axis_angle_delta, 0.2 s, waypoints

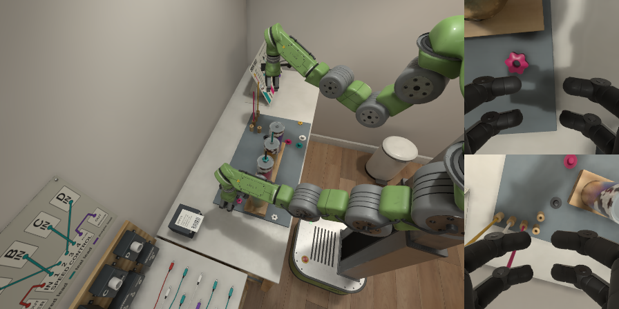R 566 -401 342, 0 0 -100, -35 94 0, 17, tips 18 -16 130, 18 16 131, -18 17 131, -18 -17 130. L 606 125 66, 0 0 -100, 11 99 0, 36, tips 18 26 131, 18 -26 131, -18 -26 131, -18 26 131. Base. Camera 388 485 1022, 27 -53 -81, -93 -34 -8

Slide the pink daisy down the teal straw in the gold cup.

right position: 0.0 0.0 0.0; rotation: 0.78 0.63 0.00 0.1; thumb: 0.0 0.0 0.0; index: 0.0 0.0 0.0; middle: 0.0 0.0 0.0; ring: 0.0 0.0 0.0
left position: -0.4 -2.6 -2.3; rotation: 0.00 0.01 -1.00 13.5; gripper: 3.6; thumb: 0.0 -0.1 0.0; index: 0.0 0.0 0.0; middle: 0.0 0.0 0.0; ring: 0.0 0.0 0.0
base: 0.0 0.0 0.0
